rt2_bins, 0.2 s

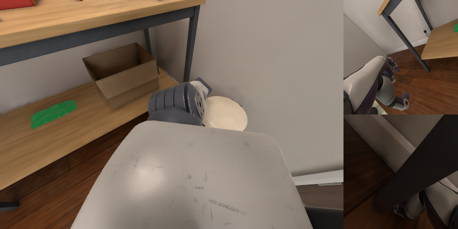R 0 -776 -1, 4 -15 -99, -42 -90 12, 7, tips 18 31 107, 18 62 107, 6 44 69, -10 40 61, -21 40 56. L 515 191 508, 34 -2 -94, -94 6 -34, 39, tips 15 -10 115, 15 -84 117, 6 -43 74, -10 -40 66, -21 -39 60. Head -82 55. Camera 60 -71 845, 8 -57 -82, -99 -14 0

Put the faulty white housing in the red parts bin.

0 128 129 128 128 129 128 255 128 128 128 128 128 128 128 128 126 128 128 127 127 128 127 128 128 128 128 128 128 152 128 128 128 128 128 128 128 128 128 128 128 128 128 128 128 128 128
